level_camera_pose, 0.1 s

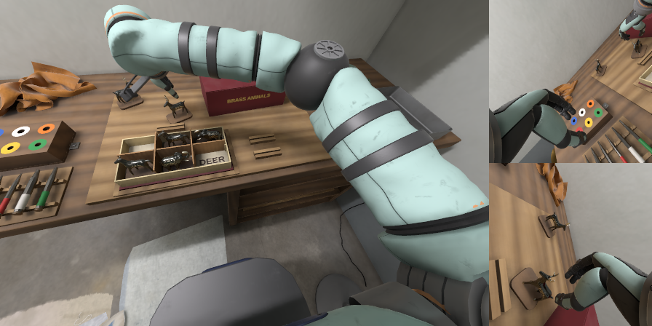R -189 290 422, 26 92 28, -63 -6 78, 29, tips 12 18 105, 18 60 105, 3 60 105. L -481 152 160, 0 100 0, 24 0 -97, 33, tips 13 -17 105, 18 -62 106, 4 -62 105. Base. Camera 397, 5 84 54, 100 -6 0
R453572355526592528437494578029t500500500i500500500m500500500 L380538290500600500524500403033t500500500i500500500m500500500 B500500500

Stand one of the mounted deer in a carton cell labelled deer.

R453575355526592529438493578029t500499500 Lt500501500m500499500
